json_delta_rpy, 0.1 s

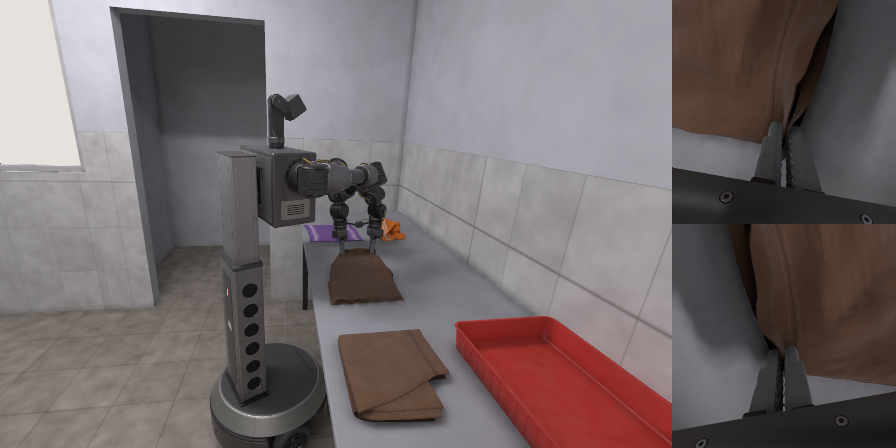R 395 -1 23, 3 -16 -99, -42 -90 13, 4. L 532 -65 25, -14 -8 -99, 41 90 -13, 6. Base. Camera -476 -1204 638, 54 79 -30, 83 -55 4

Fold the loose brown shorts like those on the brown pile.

{"right": {"position": {"x": -0.7, "y": -2.6, "z": 12.1}, "rotation": {"roll": 0.8, "pitch": -0.3, "yaw": 0.1}, "grip": 0.00}, "left": {"position": {"x": -1.3, "y": -2.5, "z": 11.8}, "rotation": {"roll": 0.8, "pitch": -0.4, "yaw": 0.0}, "grip": 0.05}, "base": {"forward": -0.1, "left": 0.0, "turn_left": 0.0}}
